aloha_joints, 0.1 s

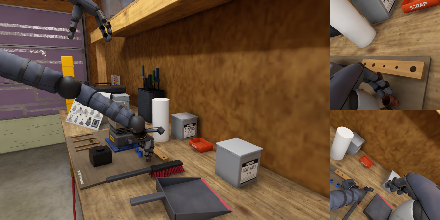R joints 126 8 -83 97 -90 97 -90, 435 72 573, 0 0 -100, 100 0 0, 96, tips 15 -12 123, 21 106 124, 4 106 125, -13 107 122, -28 104 102. L joints 66 3 -106 36 46 -62 103, 683 137 43, 0 0 -100, -71 -70 0, 16, tips 15 -31 124, 24 -62 126, 7 -63 125, -10 -43 56, -22 -42 51. Torso joints 889. Base. Camera 290 -642 482, 52 82 -23, 85 -53 1
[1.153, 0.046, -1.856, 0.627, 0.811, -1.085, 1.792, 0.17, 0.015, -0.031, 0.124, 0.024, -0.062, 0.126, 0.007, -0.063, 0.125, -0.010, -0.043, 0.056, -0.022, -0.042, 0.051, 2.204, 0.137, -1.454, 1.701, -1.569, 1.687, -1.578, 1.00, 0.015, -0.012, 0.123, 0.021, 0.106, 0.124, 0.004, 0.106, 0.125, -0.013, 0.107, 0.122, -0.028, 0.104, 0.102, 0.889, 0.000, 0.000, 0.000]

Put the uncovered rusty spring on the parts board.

[1.154, 0.046, -1.855, 0.629, 0.811, -1.087, 1.793, 0.02, 0.015, -0.032, 0.124, 0.024, -0.061, 0.126, 0.007, -0.062, 0.125, -0.010, -0.043, 0.056, -0.021, -0.042, 0.051, 2.203, 0.137, -1.454, 1.701, -1.569, 1.687, -1.578, 1.00, 0.015, -0.012, 0.123, 0.021, 0.106, 0.124, 0.004, 0.106, 0.125, -0.013, 0.107, 0.122, -0.028, 0.104, 0.102, 0.889, 0.000, 0.000, 0.000]
